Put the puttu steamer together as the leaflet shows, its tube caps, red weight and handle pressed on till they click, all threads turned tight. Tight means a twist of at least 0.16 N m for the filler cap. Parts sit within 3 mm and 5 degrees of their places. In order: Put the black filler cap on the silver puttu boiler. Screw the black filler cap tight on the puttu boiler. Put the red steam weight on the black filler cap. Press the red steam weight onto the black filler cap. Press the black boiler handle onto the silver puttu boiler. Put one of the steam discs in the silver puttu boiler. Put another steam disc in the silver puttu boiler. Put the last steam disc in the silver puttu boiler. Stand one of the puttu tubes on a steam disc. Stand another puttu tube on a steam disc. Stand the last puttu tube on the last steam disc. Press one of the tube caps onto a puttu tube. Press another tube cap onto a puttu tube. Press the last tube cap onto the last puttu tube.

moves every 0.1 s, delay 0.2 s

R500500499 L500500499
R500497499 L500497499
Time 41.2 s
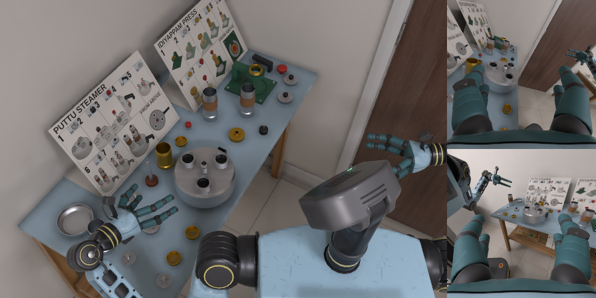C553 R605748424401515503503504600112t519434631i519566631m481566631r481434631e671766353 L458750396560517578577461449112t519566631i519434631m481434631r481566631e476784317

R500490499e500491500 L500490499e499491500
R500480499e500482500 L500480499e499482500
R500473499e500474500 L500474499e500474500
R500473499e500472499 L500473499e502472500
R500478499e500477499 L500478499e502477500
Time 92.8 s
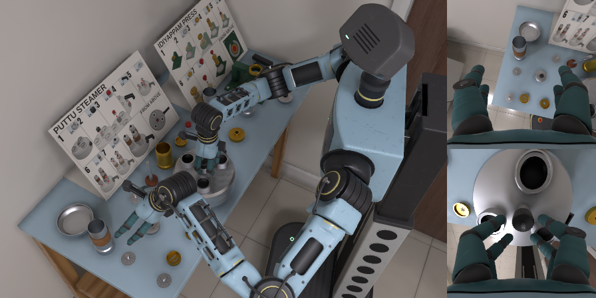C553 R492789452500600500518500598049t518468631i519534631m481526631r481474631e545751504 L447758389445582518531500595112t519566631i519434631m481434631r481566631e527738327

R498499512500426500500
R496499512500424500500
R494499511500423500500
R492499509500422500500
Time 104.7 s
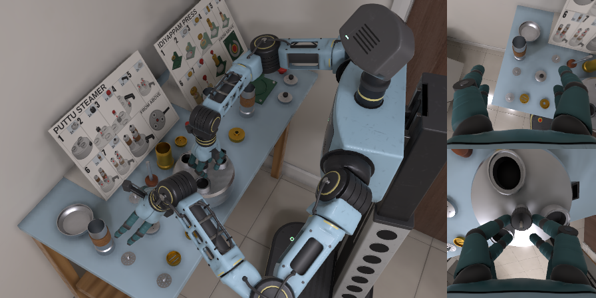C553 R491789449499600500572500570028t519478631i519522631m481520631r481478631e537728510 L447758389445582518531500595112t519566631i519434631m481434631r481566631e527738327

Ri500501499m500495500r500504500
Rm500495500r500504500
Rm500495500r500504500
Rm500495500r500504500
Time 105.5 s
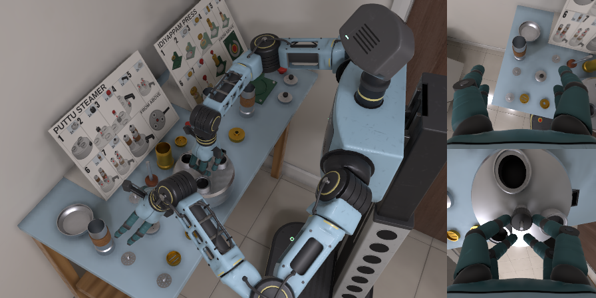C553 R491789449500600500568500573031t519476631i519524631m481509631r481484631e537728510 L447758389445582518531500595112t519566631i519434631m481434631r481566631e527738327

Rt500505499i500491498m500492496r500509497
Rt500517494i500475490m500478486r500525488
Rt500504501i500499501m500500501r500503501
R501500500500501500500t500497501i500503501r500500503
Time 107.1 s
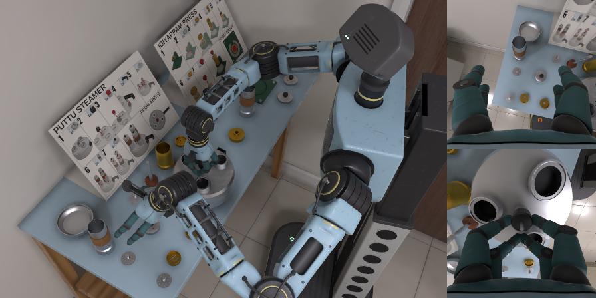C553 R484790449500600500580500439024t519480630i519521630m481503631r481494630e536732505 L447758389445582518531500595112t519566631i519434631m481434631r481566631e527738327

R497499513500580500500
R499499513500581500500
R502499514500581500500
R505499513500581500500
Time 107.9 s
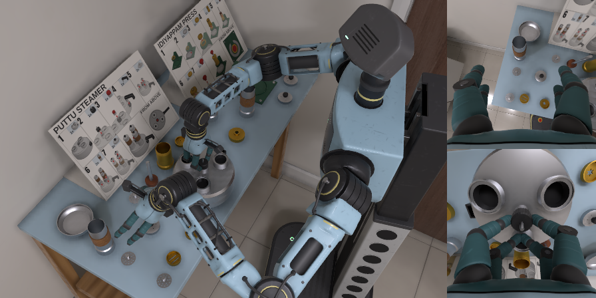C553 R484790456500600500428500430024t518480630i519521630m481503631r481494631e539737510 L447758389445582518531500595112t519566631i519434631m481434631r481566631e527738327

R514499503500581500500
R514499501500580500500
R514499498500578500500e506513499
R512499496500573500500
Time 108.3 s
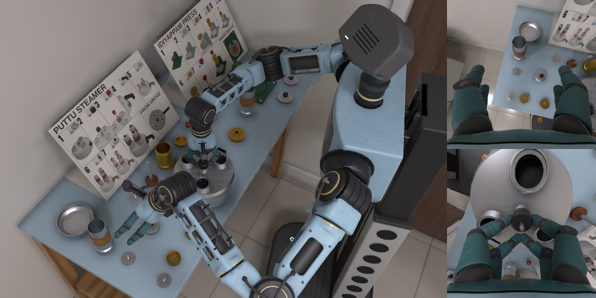C553 R488790457499600500400499509024t518480630i519521630m481503631r481494631e542741512 L447758389445582518531500595112t519566631i519434631m481434631r481566631e527738327

R510499495499564500500
R508499495499553500500
R506499496499540500500
R504499497500529500500
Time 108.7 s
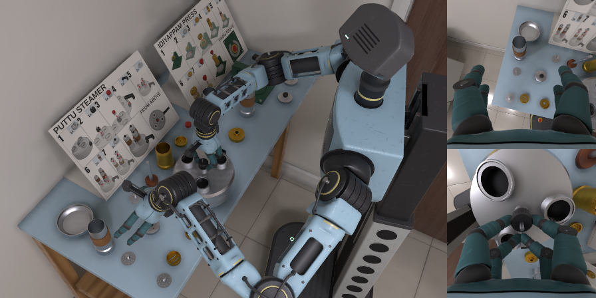C553 R491790456500600500431500572024t518480630i519521630m481503631r481494631e543745511 L447758389445582518531500595112t519566631i519434631m481434631r481566631e527738327

R504499498500522500500
R503499498500518500500
R503499498500517500500
R503499498499517500500
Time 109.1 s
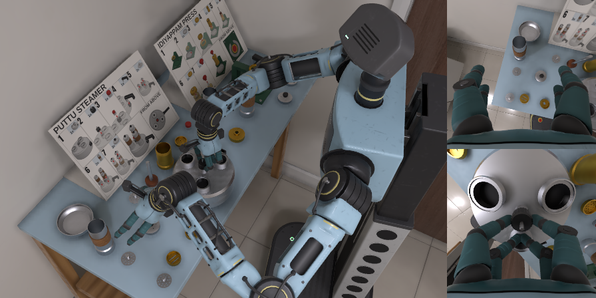C553 R492790455500600500455499589024t519480630i519521630m481503631r481494631e544747510 L447758389445582518531500595112t519566631i519434631m481434631r481566631e527738327

R503499498499517500500
R503498498500516500500
R502498498500516500500
R502498498500516500500
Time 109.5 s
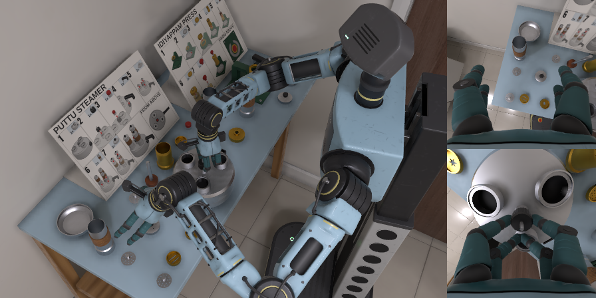C553 R492790454500600500471500596024t519480630i519521630m481503631r481494631e544749508 L447758389445582518531500595112t519566631i519434631m481434631r481566631e527738327

R502499498500517500500e499500497
R502499498500517500500
R502498498500517500500
R502499498500517501500
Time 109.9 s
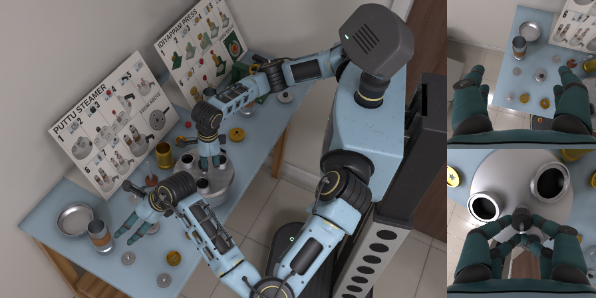C553 R492790453500600500489500599024t519480630i519521630m481503631r481494631e544749507 L447758389445582518531500595112t519566631i519434631m481434631r481566631e527738327

R502499498499517501500
R502499498499516501500
R502498498499516500500
R501498498500516500500
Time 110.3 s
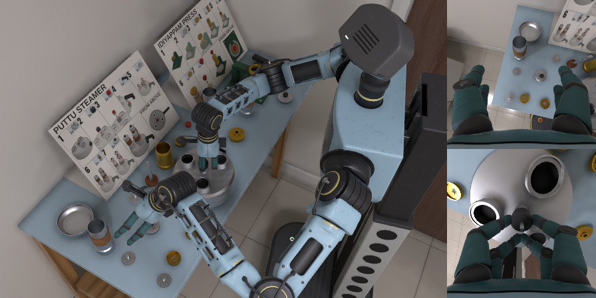C553 R492790452500600500507500600024t519480630i519521630m481503631r481494631e544750506 L447758389445582518531500595112t519566631i519434631m481434631r481566631e527738327

R501498498500514500500
R501498499500511500500
R502498499500508500500
R502498500500506500500
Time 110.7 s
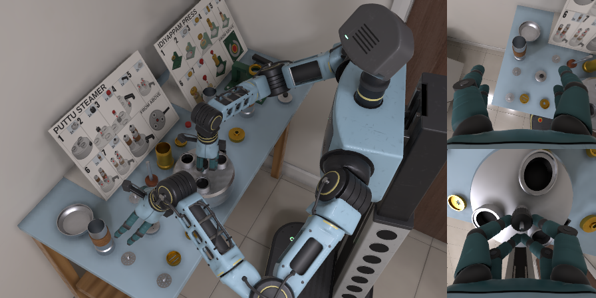C553 R492790451500600500522500598024t518480630i519521630m481503631r481494631e544751505 L447758389445582518531500595112t519566631i519434631m481434631r481566631e527738327

R502499500500506501500
R502499501500499500500
hold
hold
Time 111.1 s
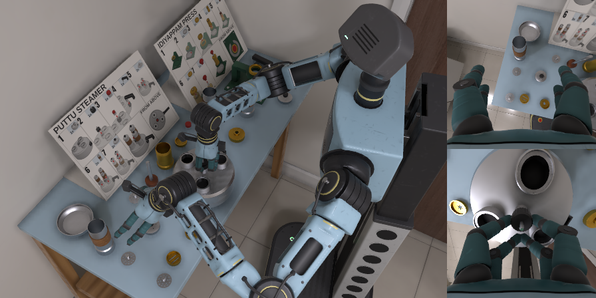C553 R492790451500600500527500596024t518480630i519521630m481503631r481494631e545751504 L447758389445582518531500595112t519566631i519434631m481434631r481566631e527738327

hold
hold
R501499500500503501500
R501499499500507501500
R501499499500510500500
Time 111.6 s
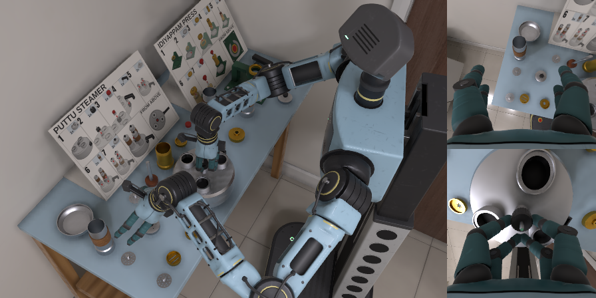C553 R492790451501600500524499597024t518480630i519521630m481503631r481494631e544751504 L447758389445582518531500595112t519566631i519434631m481434631r481566631e527738327

R501499499500512500500
hold
hold
hold
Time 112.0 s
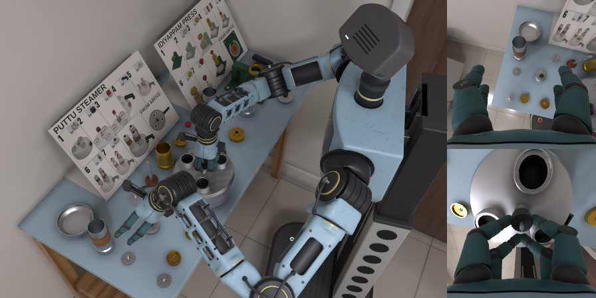C553 R492790451501600501533499594024t518480630i519521630m481503631r481494631e545752503 L447758389445582518531500595112t519566631i519434631m481434631r481566631e527738327

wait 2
Rt500514495i500477490m500478486r500521487
Rt500499500i500499500m500501500r500501500
Rt500498500i500502500m500502500r500498500
Rt500496500i500504500m500504500r500496500
Rt500490501i500510500m500515500r500485500
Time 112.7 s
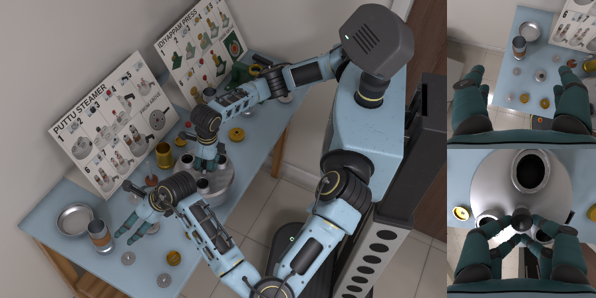C553 R492790451501600501536499593027t518479630i519522631m481505631r481493631e545752503 L447758389445582518531500595112t519566631i519434631m481434631r481566631e527738327

Rt501486501i500513500m500522500r500480500
Rt501492501i500507500m500520500
Rt501501500i500499500
Rt500505500
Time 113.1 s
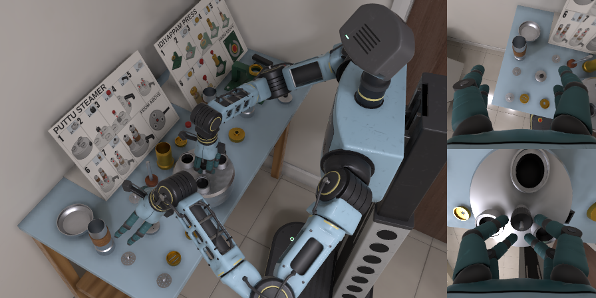C553 R492790451501600501536499593048t518467631i519532631m481520632r481478631e545752503 L447758389445582518531500595112t519566631i519434631m481434631r481566631e527738327

Rr500498500
hold
hold
R501489501
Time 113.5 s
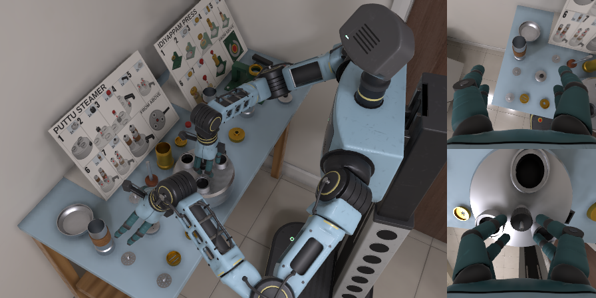C553 R492790451501600501536499593042t518471631i519529631m481529631r481471631e545752503 L447758389445582518531500595112t519566631i519434631m481434631r481566631e527738327

R501477501
R500461505500501502500
R498449511501501504500m500499500r500501500
R494444523502502506500t500505499i500492499m500492498r500508498e491477513
R489447535504502508500t500502500i500497500m500498500r500502500e492473522
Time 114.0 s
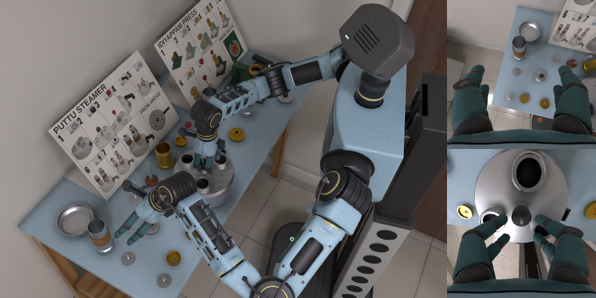C553 R491783451500600500536500593042t518471631i519529631m481529631r481471631e543749504 L447758389445582518531500595112t519566631i519434631m481434631r481566631e527738327

R485463549505503509500t500507499i500490498m500490498r500510498
R481481559505503511500t500500501i500501501m500502501r500498501
R479500564505503511500
R479515564505503512500i500504501
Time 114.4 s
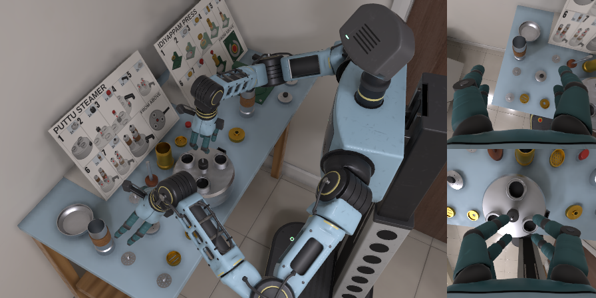C553 R488768462491600504539499592031t518476630i519523630m481523630r481477630e542743512 L447758389445582518531500595112t519566631i519434631m481434631r481566631e527738327

R479527562506504513500m500502500
R480535560506504513500
R481540559507504513500i500501500e527510531
R482543557506503513500
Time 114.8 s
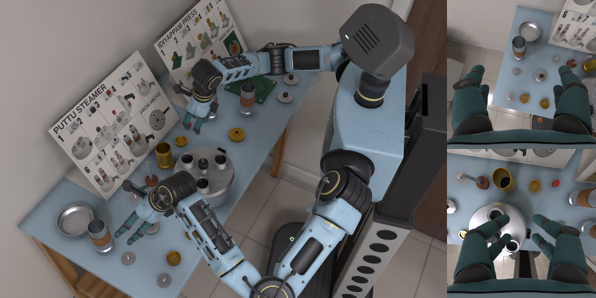C553 R480772482479597510542500591036t518474631i519526631m481526631r481474631e549745523 L447758389445582518531500595112t519566631i519434631m481434631r481566631e527738327

R483546555506503513500
R483548553505503512500
R484549550505503511500
R485547547505502510500
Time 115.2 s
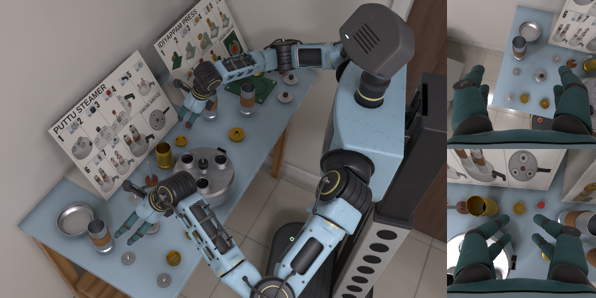C553 R474785499467593517546500589036t518474632i519526631m481526631r481474631e557748531 L447758389445582518531500595112t519566631i519434631m481434631r481566631e527738327

R488540539504501508500
R492531529502501506500
R495520518
hold
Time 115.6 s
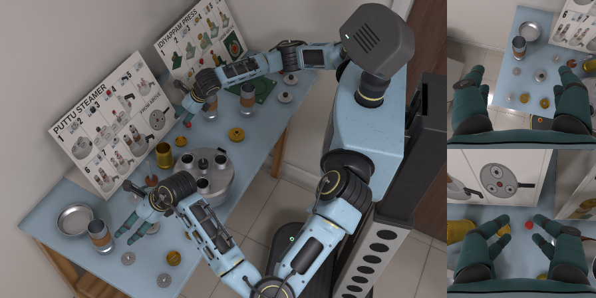C553 R469799514459589522548500588036t518474632i519527631m481526631r481474631e562751533 L447758389445582518531500595112t519566631i519434631m481434631r481566631e527738327

hold
R501501501
hold
hold
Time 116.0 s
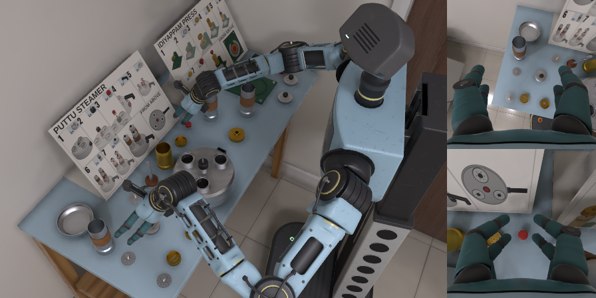C553 R468803517457588523548501588036t518474632i519527631m481526631r481474631e563752533 L447758389445582518531500595112t519566631i519434631m481434631r481566631e527738327

R502507501501500500500e499499500
R502514502
R502520502
R501521502t500506500i500495500m500495500r500506500
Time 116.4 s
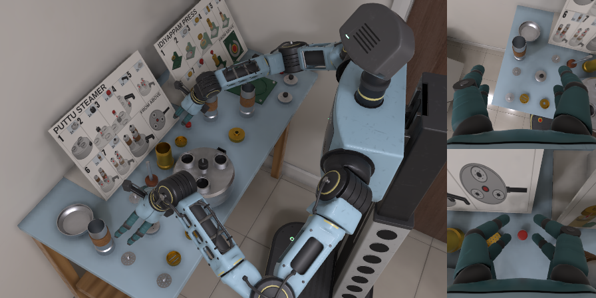C553 R468805517457587523548500588036t518474632i519527631m481526631r481474631e563752533 L447758389445582518531500595112t519566631i519434631m481434631r481566631e527738327

R502519501
R502516501t500506500i500495500m500495500
R502511500t500506500i500495500m500495500r500506500
Rt500506500i500495500m500495500r500506500
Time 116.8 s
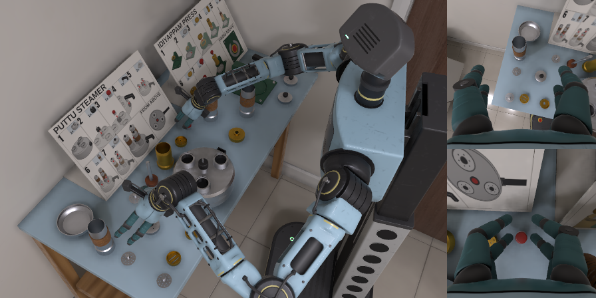C553 R468811517458587523548500588027t518480632i519522631m481522631r481479631e563754532 L447758389445582518531500595112t519566631i519434631m481434631r481566631e527738327

Rt500506500i500495500m500495500r500506500
Rt500506500i500495500m500495500r500506500
Rt500506500i500495500m500501500r500500499
Rt500506499i500495500m500500499r500500499
